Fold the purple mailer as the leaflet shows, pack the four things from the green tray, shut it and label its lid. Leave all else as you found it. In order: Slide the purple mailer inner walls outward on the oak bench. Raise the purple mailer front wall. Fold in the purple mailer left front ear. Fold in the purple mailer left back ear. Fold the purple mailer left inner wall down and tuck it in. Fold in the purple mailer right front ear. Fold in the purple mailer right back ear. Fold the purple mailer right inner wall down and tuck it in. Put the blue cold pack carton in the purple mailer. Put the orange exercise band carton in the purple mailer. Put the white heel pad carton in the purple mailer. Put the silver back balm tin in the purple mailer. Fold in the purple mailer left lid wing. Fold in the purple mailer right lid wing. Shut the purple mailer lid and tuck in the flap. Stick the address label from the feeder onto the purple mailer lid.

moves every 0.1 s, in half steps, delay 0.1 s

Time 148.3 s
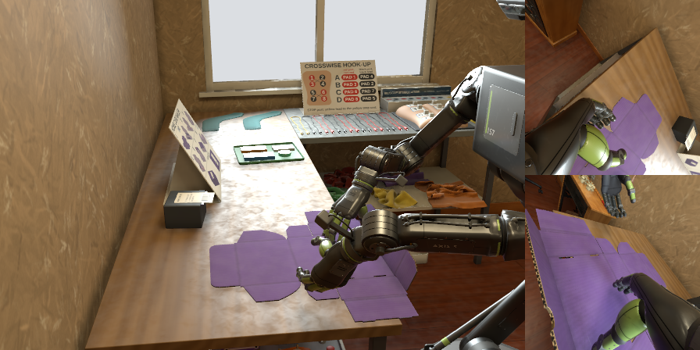C521 R561666559501600500425501433096t515488623i521606624m504606625r487607622l472604602e616637639 L524639493467523591536413535052t515487624i521420625m504420625r488419622l472417609e628601447

R505520503499500515500 L460514500517482482500
R509510501496500527500 L491530499
R513504502498500532500 L504536499
R514504504499500534500 L504536499
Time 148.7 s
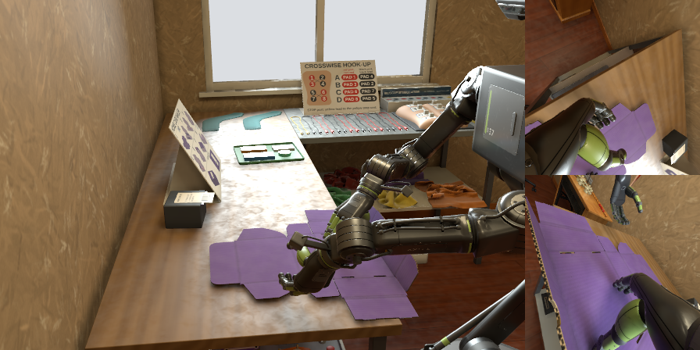C521 R562669559487599499426489433096t514487623i521606624m504606625r487607622l472604602e620639641 L515643492459517590521406527052t515487624i521420625m504420625r488419622l473417609e618603457

R512504504497498535500t501501501 L501538502
R512506504495498531500 L499532503
Rt502502501 L501518502
hold
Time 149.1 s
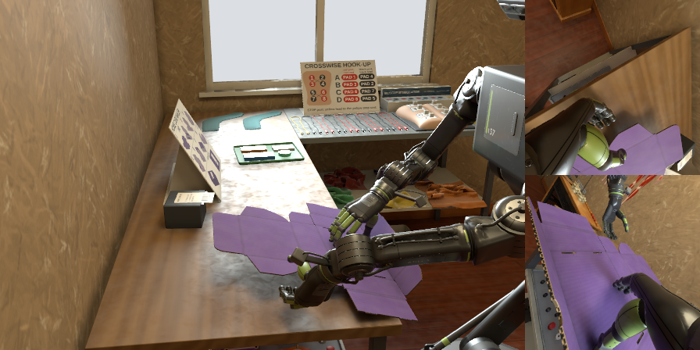C521 R563668559466594496431472433096t513488623i521606624m504607625r487607622l472604602e629643644 L515650492459517590521406527052t515487624i521420625m504420625r488419622l472417609e617606460

Rt503501501
Rt504501501
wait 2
Rt504502501 L503494503
Rt505502501
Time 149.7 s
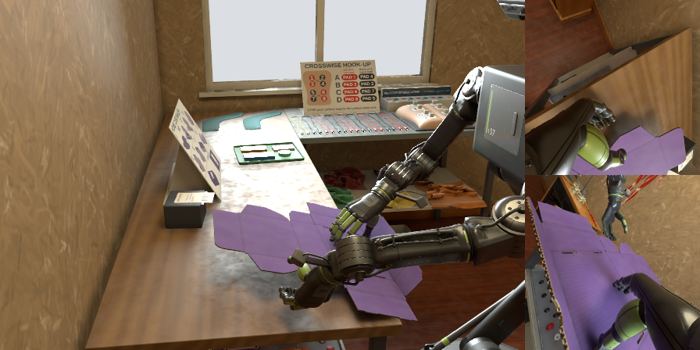C521 R563668559465594497431472433096t514487623i521606624m504607625r487607622l472604602e630643645 L515650492459517589521406528052t515487624i521420625m504420625r488419622l472417609e617607460

hold
hold
Rt505502501m500499500
L501498504
Rt506502501 L497500537e495496504
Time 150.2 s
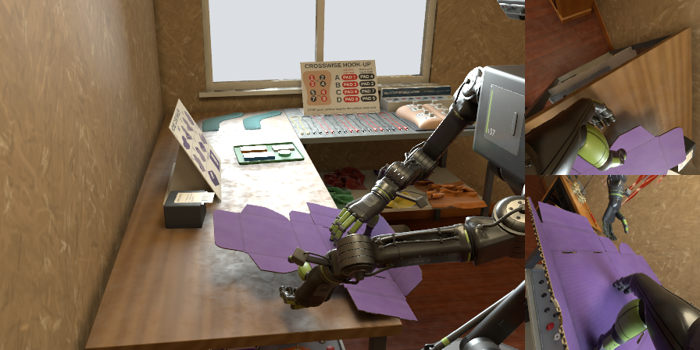C521 R563668559465594497431472433096t514487623i521606624m504607625r487607622l472604602e630643645 L515650492459517589521406528052t515487624i521420625m504420625r488419622l472417609e617606459

L492504578
Rm500498501 L490502604
L490500604
R501510504 L494496571
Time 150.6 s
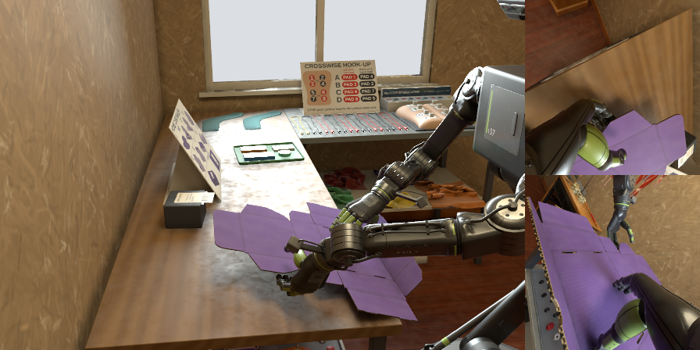C521 R563668559465594497431472433096t514487623i521606624m504607625r487607622l472604602e629643645 L514651509459517589521406528052t515487624i521420625m504420625r488419622l472417609e615607462

L497496528
Rm500498500 L501498502
Rt506502501
Lt500496500i500504500m500504500r500504500l500505500
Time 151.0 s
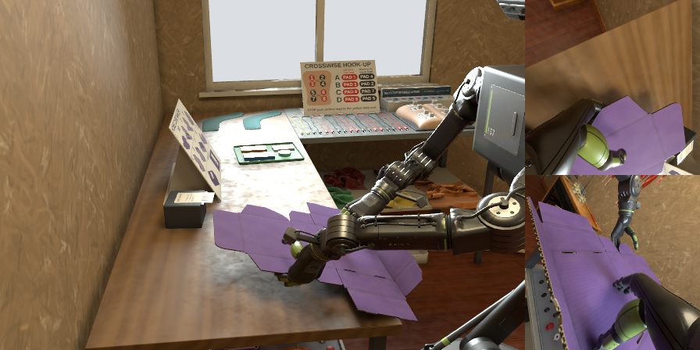C521 R563668559465594497431472433096t515487623i521606624m504606625r487607622l472604602e629643645 L513651515459517589521406528052t515487624i521420625m504420625r488419622l472417609e613607465

R497510503499502490500t506503501 Lt500495500i500505500m500505500r500505500l500506500
R492512502501502477500 Li500505500m500505500r500505500l500506500
R490514501501502470500 Lt500496500i499500500m500504500r500505500l500504500
R488518502502502468500 Lt500496500i500499500m500503500
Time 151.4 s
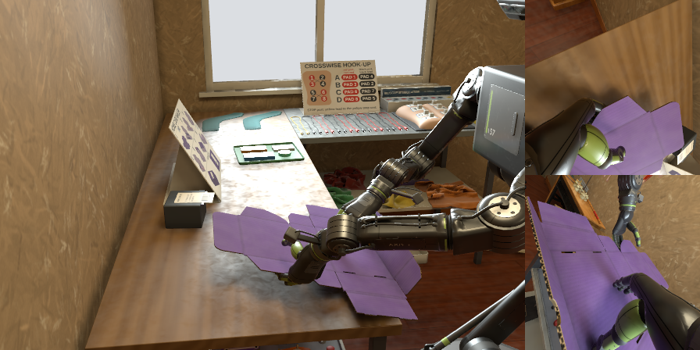C521 R562668559475597498428480433096t516487623i521606624m505606625r487607622l472604602e626642644 L513651515459517589521406528043t515482624i521424625m504425625r488424622l472423609e613607465

R490524501501502466500m499499501 Lt500494499i500504499m500501499r500501500
R490532503503502465500 Lt501481496i500513498m500505499r500503499
R495530504503502476500t504505502m498501501 L509482501494508513500t503470491i500519496m500509498r500505499
R501528504502502487500t504507502 L518466503486516528500t500505501i500498501m500500501r500501500
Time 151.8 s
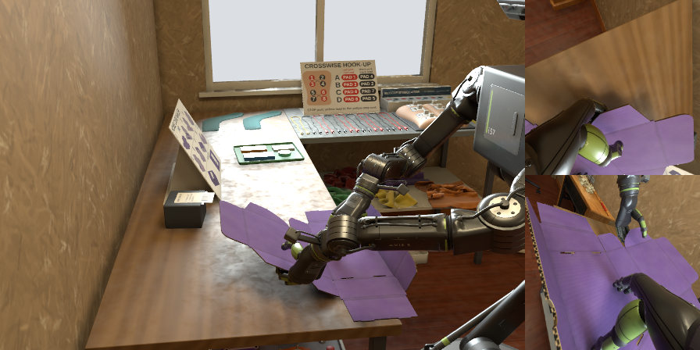C521 R560670559497600499426497433096t517485622i521606624m505603625r487607622l472604602e618639640 L513651515459517590523407528023t516468622i521432624m504429624r487426621l472422609e613608465

Rt502507502 L531456505483522539500
Rt502508503m497504502 L540452508483526544500t498519505i500489502m500495501l501503500e541492451
Rt502508503m497504502 L547454508483526544500i500497500m500498500
Rt502508503m497505502 L551460507485526545500r500501500l501504501
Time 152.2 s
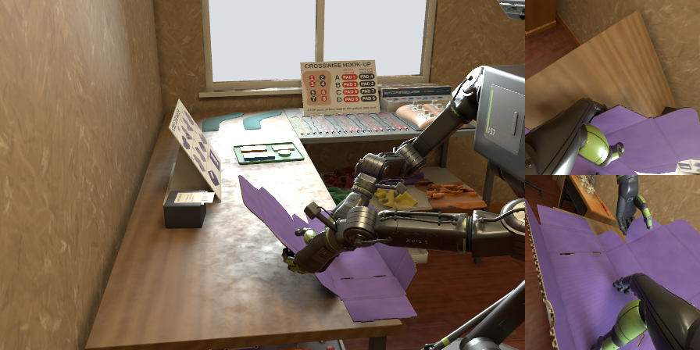C521 R561670558497600497426496433096t517486622i521606624m505603625r487607622l472604602e618638640 L521642516469518593554422533036t515477624i521426625m504427625r487426622l472423609e620607457

Rt501509503 L555468507487528544500i500501500l501505501
R502528506m498506501 L557472507487528544500
Rm498506501 L559478506490528545500r500502499
Rm498507500 L561486505492526545500
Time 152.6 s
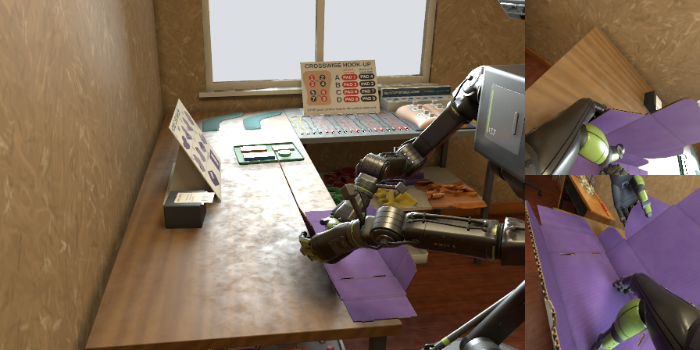C521 R561670558497600497426496433096t516487623i521606624m504604626r487607622l472604602e618638640 L533635518481520596582449526037t515479625i521427625m504427625r487426622l473425610e631608449

Rt501509503 L547494503495520535500l500503499
Rm498508500 L528498501498512520500
L490504501502498493500r500502500
L455508498505484469500
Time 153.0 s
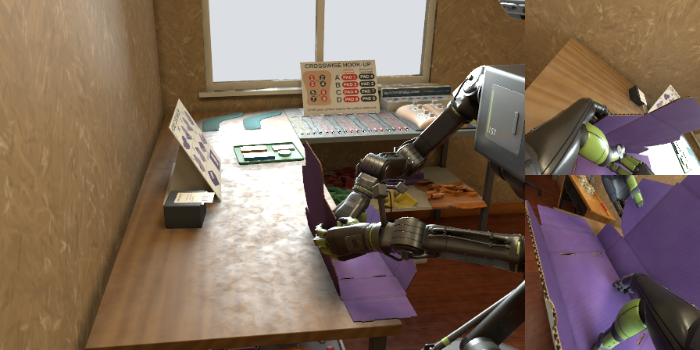C521 R561670559497600498426496433096t516488623i521606624m504605625r487607622l472604602e618638640 L542633519489520597593468517037t515479625i521427625m504427625r487427621l473426609e640613446

Rt501508502m498508500 L436514496508476455500r500501500
L434520496509472451500l499500500e441466519
L437526495511472450500r500499500e443470525
Rm498508500 L441532492514472451500
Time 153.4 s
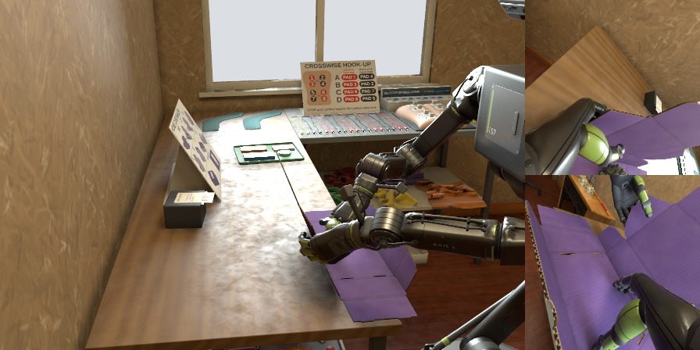C521 R561670559497600498426496433096t516487623i521606624m504606626r487607622l472604602e618638640 L530636518478519596575440529037t515479625i521427625m504427625r487428621l473426609e630608449

L442538491514472451500
Rt500509503 L447542492514474453500l499500500
Rm498507499 L465530495510482467500
hold
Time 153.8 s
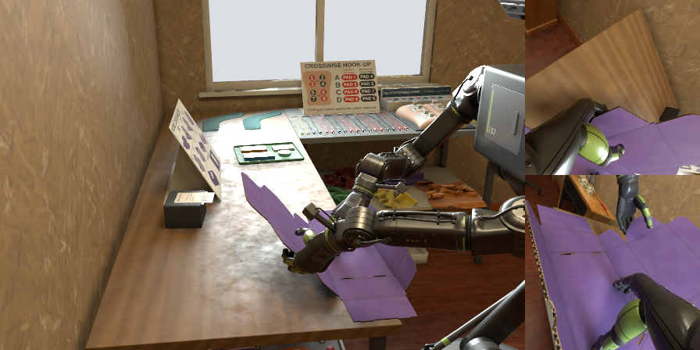C521 R561670559497600498426496433096t516487623i521606624m504607625r487607622l472604602e618638640 L518644516467517593545416532037t515479625i521427625m504427625r487427621l473426609e619606457

Ll500500501
hold
Rm499503501
hold
Rt500510503m500502501
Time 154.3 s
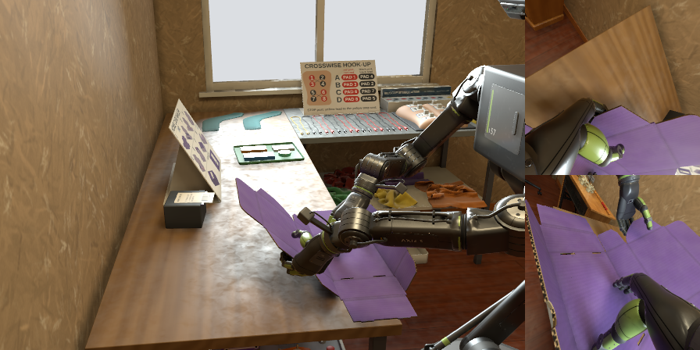C521 R561670559498600498426497433096t516487623i521606624m503609625r487607622l472604602e618638640 L518645516466518592542415532037t515479625i521427625m504427625r487427621l472424610e618606459

Rm500501501 L496504499
L493504498
Rm500500501 Ll500501499
Rt499510503 L498500501
Rm500499501
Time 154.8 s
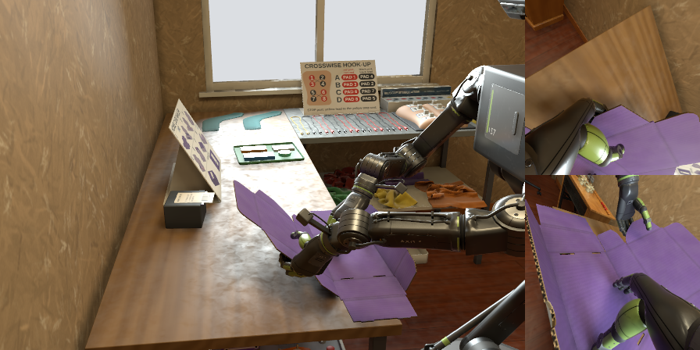C521 R561670559498600498426497433096t516487623i521606624m504609625r487607622l472604602e618638640 L517645515466518592542415532037t515479625i521427625m504427625r487427621l472425609e617606459

R502522508 Ll500501500
R501496529504498494500m500498501
R498470558504496494500
R488466586501494497500t498505501m499495501
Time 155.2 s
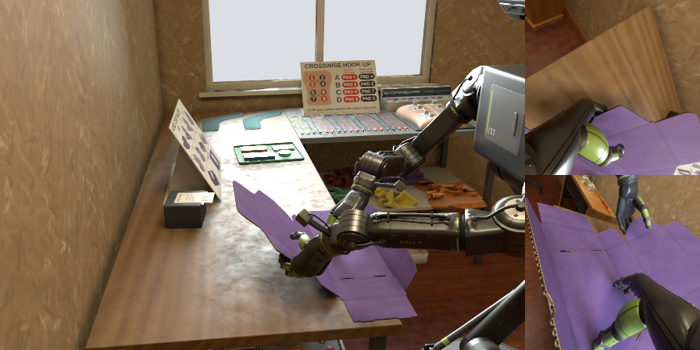C521 R561669562500600500426500432096t516494625i521606624m504609625r487607622l472604602e618638641 L517646515466518592542415532037t515479625i521427625m504427625r487427621l472425609e617606459

R485478604500490500500t500495499m500498500
R485490614500490500500t500492498
R480494614499490498500t500492498 L503496501
R478496612499488498500
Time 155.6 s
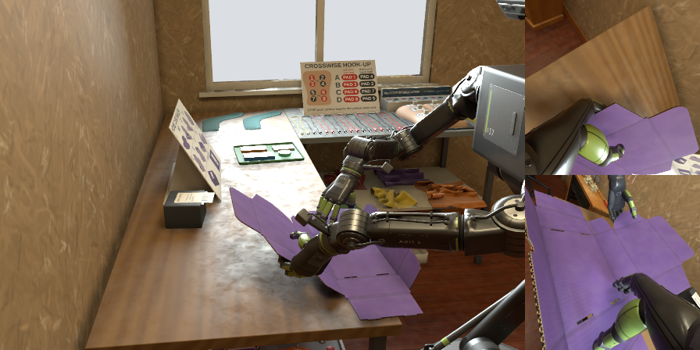C521 R557665584500600500431500428096t515491624i521606624m504606626r487607622l472604602e620631657 L517645515466518592542415532037t515479625i521427625m504427625r487427621l472425609e618606459

R479498610500488500500
R484502600500490500500 L501498502
R487508582500494500500
R492520547500496500500
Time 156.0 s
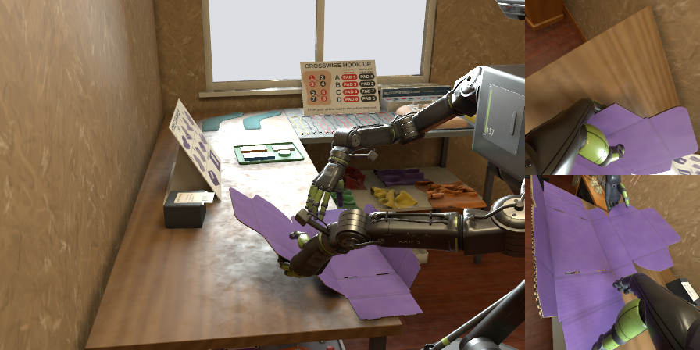C521 R552665607500600500437500422096t515488623i521606624m504606626r487607622l472604602e625622671 L516645516466518592542415532037t515479625i521427625m504427625r487427621l472425609e617606459

R499530517 Ll500500501
R503534501
R502528499 L504496501499502503500
R504528501m499502500 L520480504494512519500
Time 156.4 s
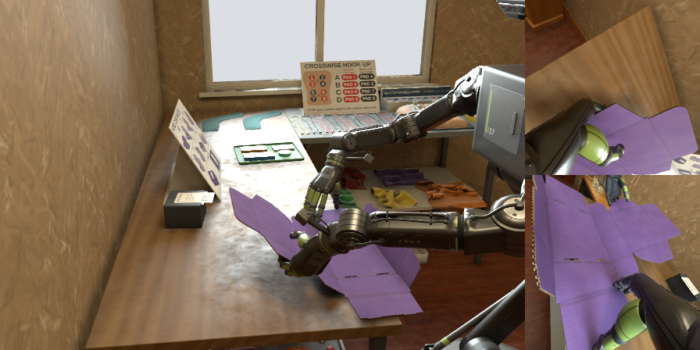C521 R551670610499600498438498422096t515488623i521606624m505605625r487607622l472604602e627621673 L517645516466518592542415532037t515479625i521427625m504427625r487427621l472425610e617606459

L538466507487522538500
Rm499503501 L549460507486526547500l500500499
Rt501502501m499504501 L556464509486528547500
L559470508488528548500
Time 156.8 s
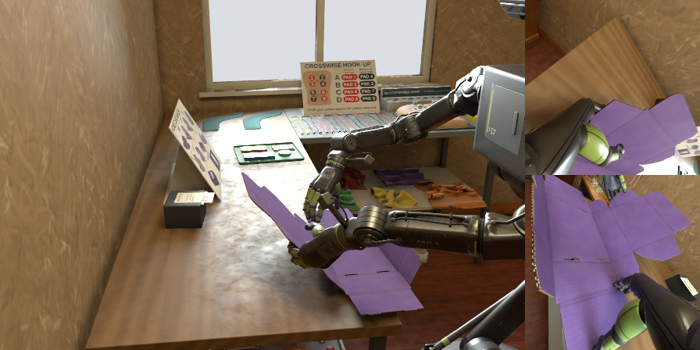C521 R551670610498600498438497422096t514486622i521606624m505604624r487607622l472604602e628622672 L525638517475518595568433530037t515479625i521427625m504427625r487426621l472425609e624607453

Rm498505501 L563478507490528547500
Rt501503501m498506501 L564486504490528547500m500501500r500501500
L564492504491526549500
Rt502503501m498506501 L570500507491524549500
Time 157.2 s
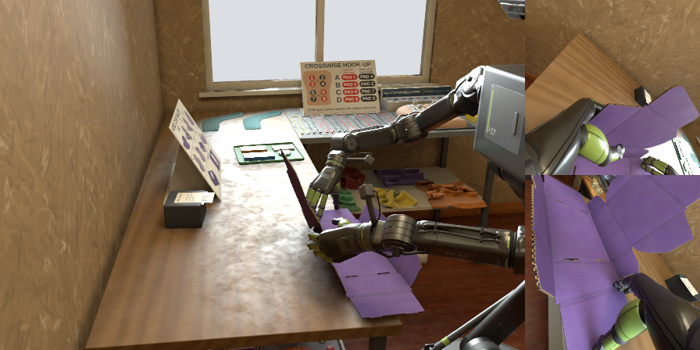C521 R551670610498600498438497422096t514487623i521606624m505604625r487607622l472604602e628622673 L540634518488520597592465519037t515479625i521427625m504427625r487426622l472425609e636611447

Rm497506501 L575508509489520550500r500502500
Rm497507501 L578518512488516552500
L578530512486514553500m500502500
L575542511485514551500r500502500
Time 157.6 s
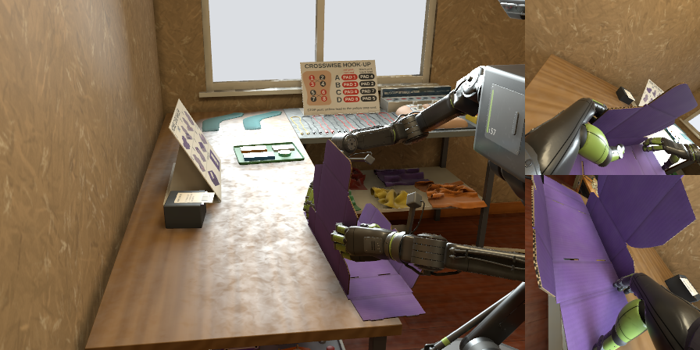C521 R551670610497600497438496421096t514488623i521606624m505605625r487607622l472604602e628622673 L556637520492526596600503507037t515479625i521427625m504427625r487426622l472425609e652622447

Rt503502501m497507500 L568550509485514551500
L559556508485514549500r501503500e564564561
Rt504502501 L548558505487514544500
Rm497506500 L535552505488514535500m500501499
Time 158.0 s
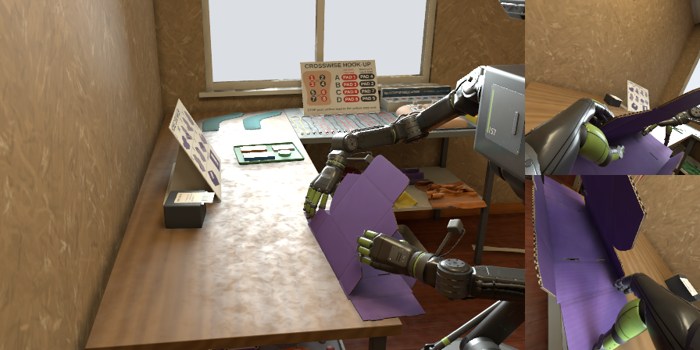C521 R551670610497600498438496421096t514488623i521606624m504607625r487607622l472604602e628622673 L570647521490534593591540496037t515479625i521427625m504428626r488427622l472425609e668637458

L523544505490510527500
L509528503494506515500m500499500r499502499
L497508503500502500500
L468472500511494469500
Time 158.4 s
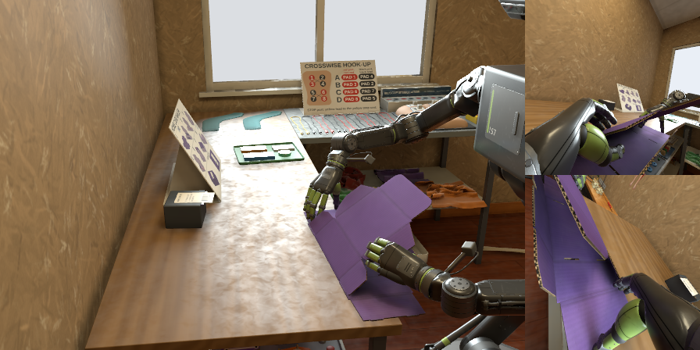C521 R551670610498600498438497421096t514488623i521606624m503609625r487607622l472604602e628622673 L575653521488537592582555488037t515479625i521427625m504427625r488426622l472425609e672643466

Rt504501500m499503500 L439438499518484439500m500501500
Rm499502500 L417428496521482428500e422418410
Rm499501500 L407436492521482430500e401402417
Rt504502501 L400452489521480430500
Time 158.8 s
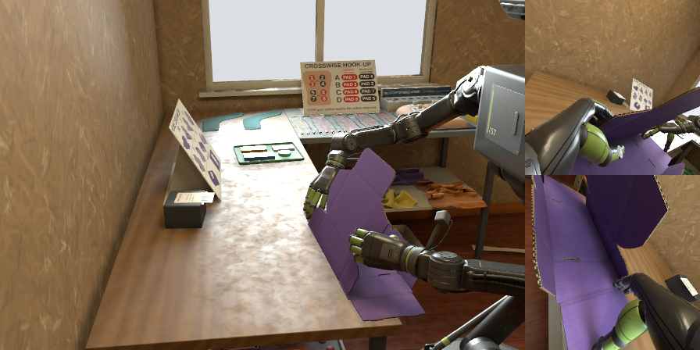C521 R551670610498600498438497421096t515487622i521606624m504609625r487607622l472604602e628622672 L562641521493529595598518502037t515479625i521427625m504428625r487428621l472425609e663633454

Rm499501501 L395468488519478429500
Rt504503501m499500501 L398484483515474430500r499500500
L401498475513468431500r500499500
Rt504504501 L416512454511466436500
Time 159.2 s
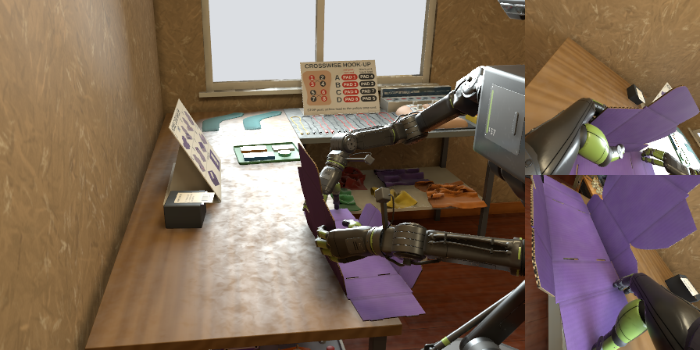C521 R551670610498600498438497421096t515487622i521606624m504608625r487607622l472604602e628622672 L541635518489520597593466517037t515479625i521427625m504428625r487429621l472425609e641614446

Rm499499501 L431518430509468444500r501499500
Rt504505501 L452518406507474458500
Rt504506502m498499502 L475514397506482473500
Rt503507502m498498502 L490506425504492486500
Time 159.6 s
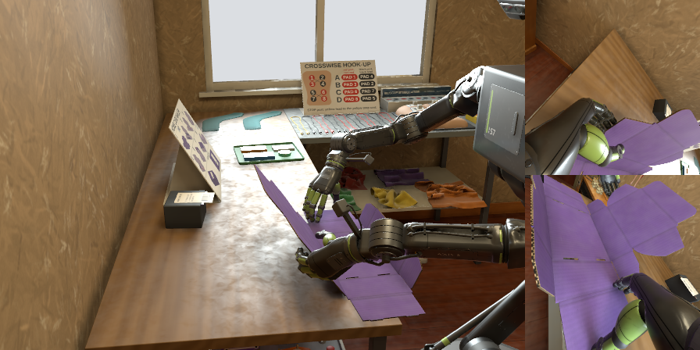C521 R551670610498600498438497421096t516487622i521606624m504608625r487607622l472604602e627622672 L528638501476519595569434530037t515479625i521427625m504428625r488427621l472425609e631606447

Rt503506501 L496502470
Rt503505501m499498502
Rm499497502 L499500504
hold
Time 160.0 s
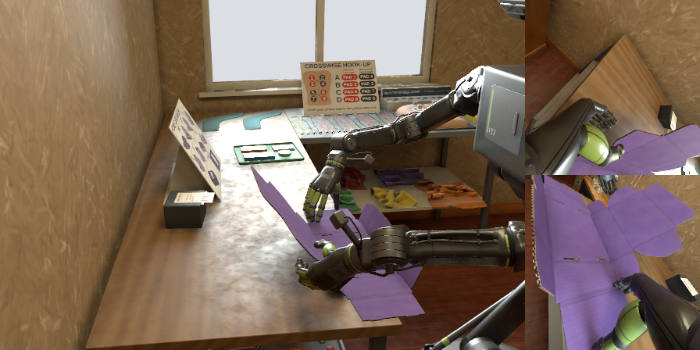C521 R551670610498600498438497421096t516488622i521606624m504609625r487607622l472604602e628622673 L527639495475518595566431531037t515479625i521427625m504428625r488427621l472425609e631605447

Rm499496502
Rm499495502
Rt502504501
Rm499495501 L504500499494502500500t500507500i500494500m500493500r500493500l500494500
Rm499494501 L529500493474510504500t500519500i500482500m500481500r500481500l500484499
R506524500t502505501 L556498484453520511500t500529499i500472500m500471500r500476502l500477496
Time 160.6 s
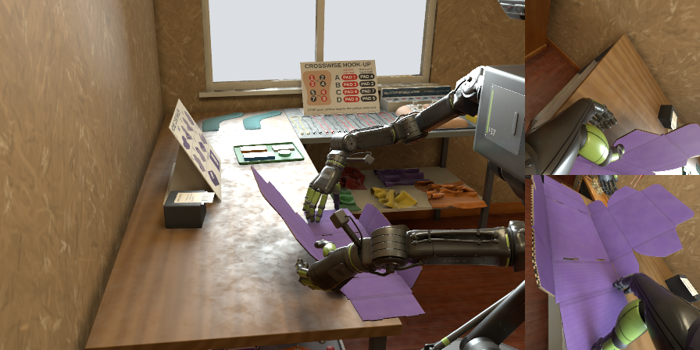C521 R551670610498600498438497421096t516487622i521606624m504608625r487607622l472604602e628622673 L528639495475520595566432531039t515480625i521426625m504426625r488426621l472423609e631605446

R507522502m499494502 L568496482444524514500t500525498i500478499m500475500r500475500l500481494
L571498485444526514500t500515498m500485500e543452463
R507520502t501505501m499493502 L570502488446526514500i500494499r500492499l500495497
L569506492446526514500l499495497
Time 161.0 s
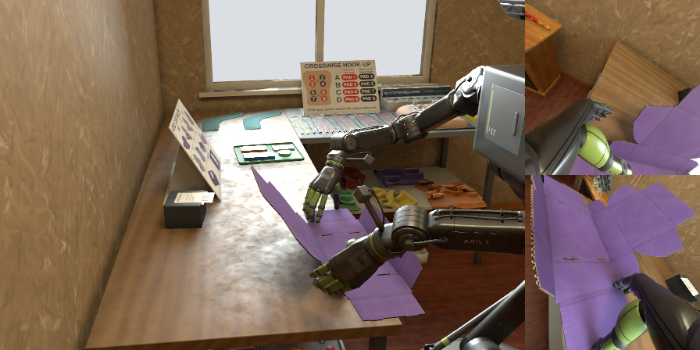C521 R551670610498600498438497421096t516488622i521606624m504608625r487607622l472604602e627622672 L542640491486553584577453542096t515510623i521398625m504395626r488396622l473401605e640596438

R506518500 L568516501443526512500
Rm500492503 L566524510443526512500i500499500
R505516503 L567534518443526512500
Rm500491502 L568540522444526514500
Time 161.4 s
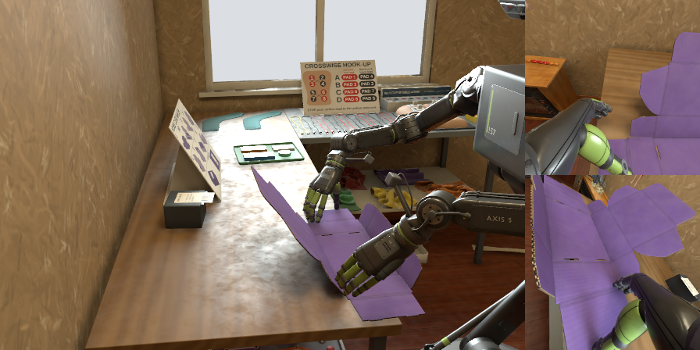C521 R551670610498600498438498421096t515488622i521606624m503608625r487607622l472604602e627622672 L557645489493582557589479541096t515512623i521394624m504394626r488393622l473399604e648591434

L566540523444526514500
R507514502 L564540523446524514500
Rm500491502 L560540522449522512500
L552540519457520510500
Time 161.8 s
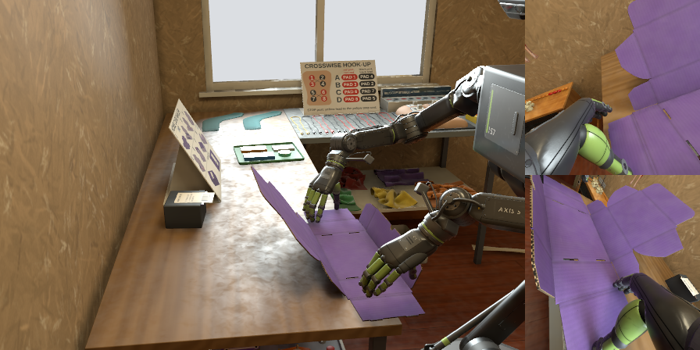C521 R551670610498600498438497421096t516489623i521606624m503608625r487607622l472604602e627622672 L571654492491598520596503528096t515512623i521394624m504394626r488393622l473399604e651594434

R505512503m501491502 L535540512471514507500e492522509
L517542507484506503500
R505510503t500502500m501490502 L505542503
L498538501
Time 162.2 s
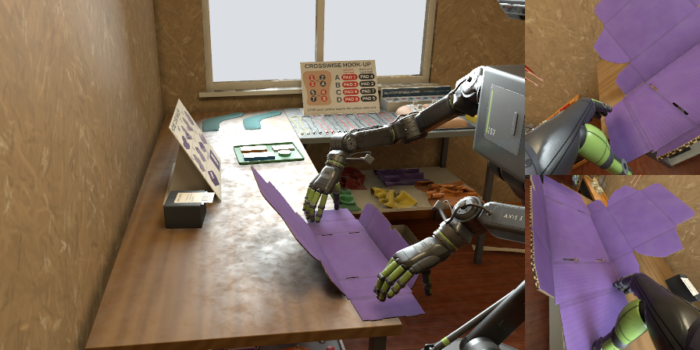C521 R551670610498600498438498422096t516490623i521606624m503607625r487607622l472604602e627622672 L579663494486599498598514516096t515512623i521394624m504394626r488393622l473399604e649599436

L485522499500502500500
Rm501490501 L473506496
R508510504 L468498493500504500500
L468498493500506500500
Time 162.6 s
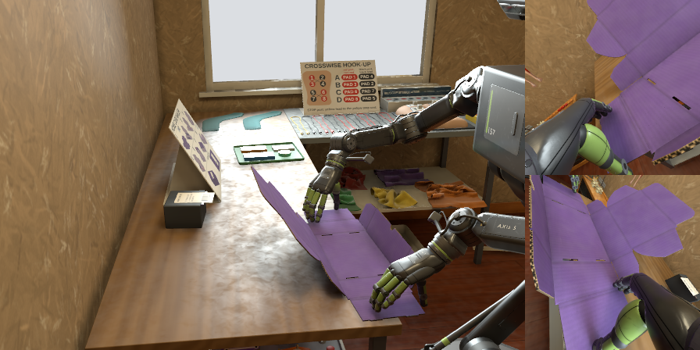C521 R551670610499600498438498422096t516491622i521606624m504607625r487607622l472604602e627622672 L576669493486599498598514515096t515512623i521394624m504394626r488393622l473399604e648602437

Rt499501500 L466496492500508500500t501500500
L470498493501506497500
L485498499502504487500
Rm501494502 L498498507503502476500
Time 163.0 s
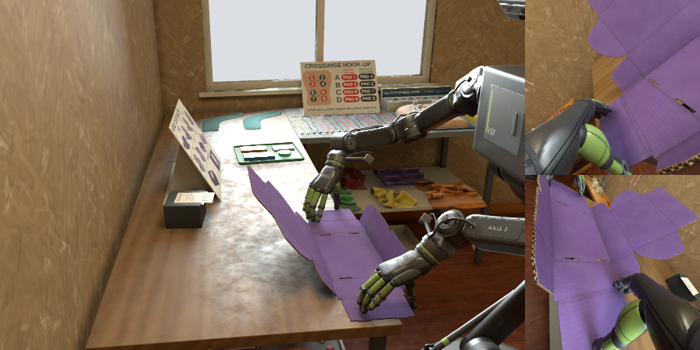C521 R551670610499600498438498422096t516491622i521606624m504604625r487607622l472604602e627622673 L569669492488599499599513511096t515513623i521394624m504394626r488393622l473399604e646601438

Rt498501501 L502498514503500476500
L502500518502500480500e471492509
Rt499498500m501495501 Lm501501500
Lm502502500
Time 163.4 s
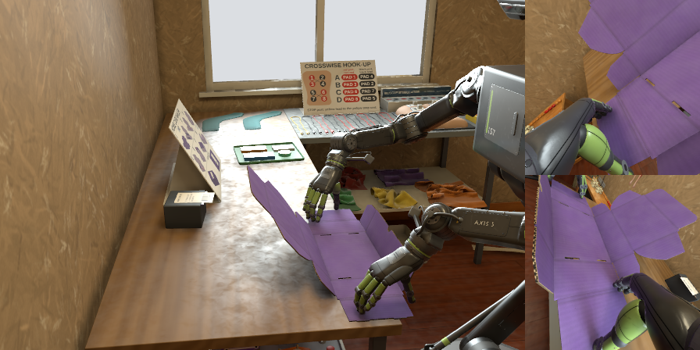C521 R551670610499600498438498422096t515492623i521606624m504605626r487607622l472604602e627622673 L569668494502600500599498510096t515513623i521394624m502392625r488393622l473399604e640599439

Rm501496501 L505508503501500496500m503503500
Lm503503501
Rt500501500 Lm503504501
R506508500m501497501 Lm503504502
R513482502504506494500t501502500 Lm503505502
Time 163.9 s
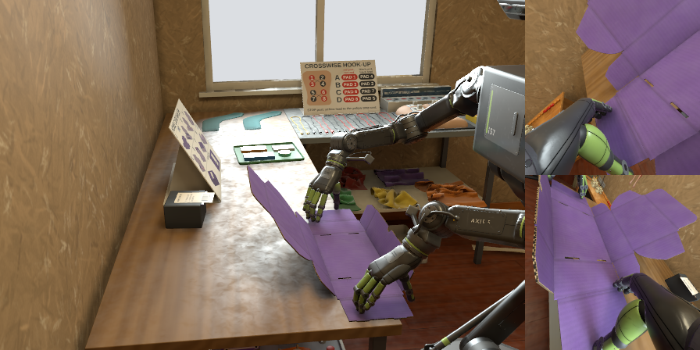C521 R551670610498600498438498422096t515491623i521606624m504605626r487607622l472604602e628622673 L569668494503600500599497511096t515513623i521394624m503392624r488393622l473399604e639599439

R521452501506516492500t501502501 Lm503505502
R530444496506530492500t500497501m500501500
R544460492506542487500m499504499 L508508504
R552478491508550485500t500497500 Lm503505502
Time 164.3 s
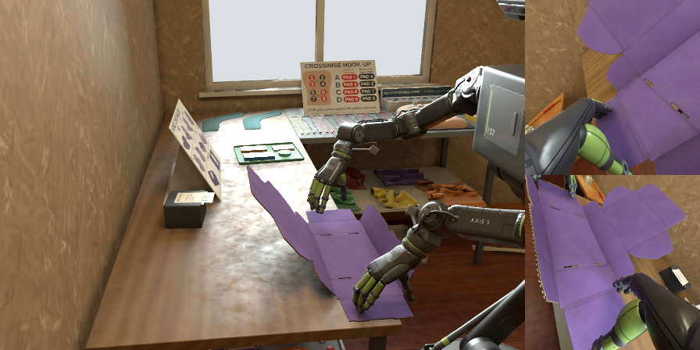C521 R556662610504600501426504433096t515490623i521606624m505603626r487607622l472604602e628619675 L568668494503600500599497511096t515513623i521394624m503393625r488393622l473399604e639599439

R554482491508552485500t500498500 Lm503505502
R553484489508552485500
R553486487508552485500
R549488478508546485500
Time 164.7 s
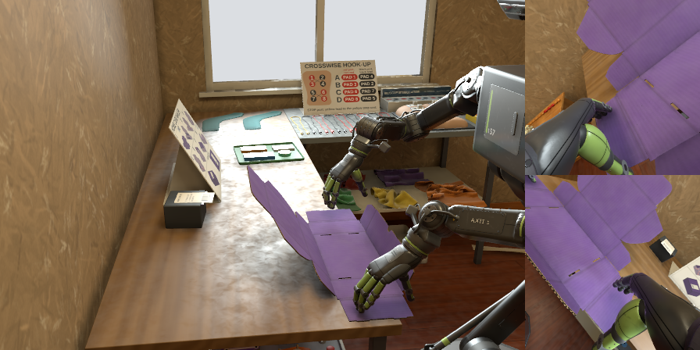C521 R568658609516599503407516466096t515487623i521606624m504606625r487607622l472604602e630621675 L568668494503600500599497511096t515513623i521394624m504393625r488393622l473399604e639599439

R543490465506540487500 Lm503505501
R530494438503526491500
R519500410 Lm502506501
R514502394501502497500
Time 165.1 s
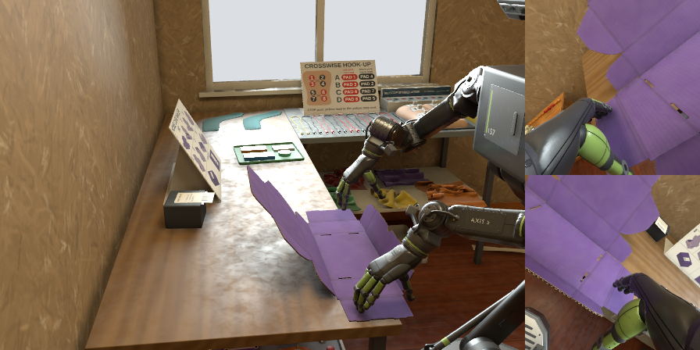C521 R576656599524597502403524490096t515488623i521606624m504606625r487607622l472604602e625627666 L568668494503600500599497511096t515513623i521394624m505393625r488393622l473399604e639599439

R513502391
R510502389e456520405
R509504392
R486516412
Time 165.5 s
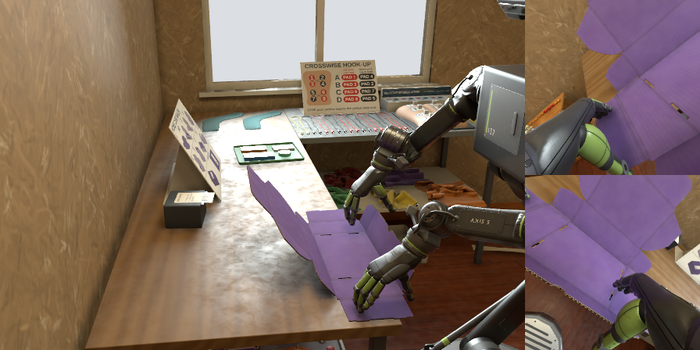C521 R579657575525597502404525491096t515488623i521606624m504606625r487607622l472604602e615634645 L568668494503600500599497510096t515513623i521394624m505394625r488393622l473399604e639599439

R458530436
R455532466 Lm501505501
R471528488
R485528501t503508503
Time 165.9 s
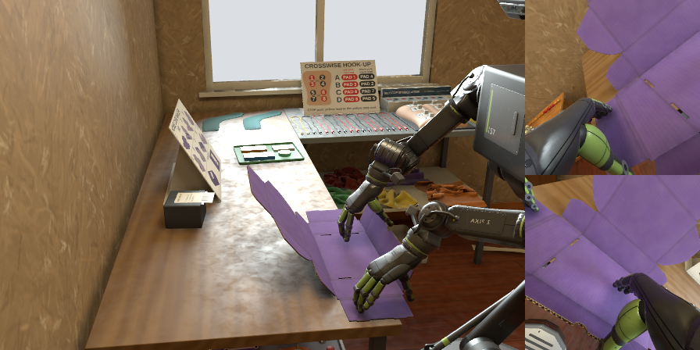C521 R572662563525597503404525491096t511478619i521606624m504606625r487607622l472604602e610634632 L568668494503600500599497510096t515513623i521394624m505393625r488393622l473399604e639599439

R497532503t505515507 Lm500505502
R502536506t506521509
R500538506t508527511 Lm501506502
R496538506t508528510 Lm501507502
